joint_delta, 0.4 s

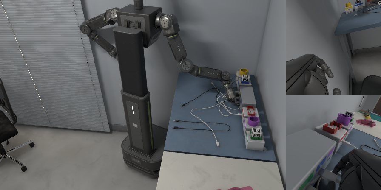R joints -10 21 52 61 -24 -63 122, 121 -698 30, 17 -37 -91, -90 -43 0, 4, tips 14 27 90, 15 49 92, 5 38 53, -8 37 47, -19 35 42. L joints -40 72 -38 118 -23 -2 71, 132 222 75, -21 -27 -94, -79 62 0, 13, tips 14 -21 90, 15 -58 91, 6 -37 62, -8 -33 55, -18 -33 50. Torso joints 929. Base. Camera -1359 -989 1152, 66 48 -58, 54 -84 -9

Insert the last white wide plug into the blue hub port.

R509512499478499508500496t503519490i504482487m500500499r500499500l500500500 L505501495501501498500501t500500500i500500500m500500500r500500500l501500499 B500500500
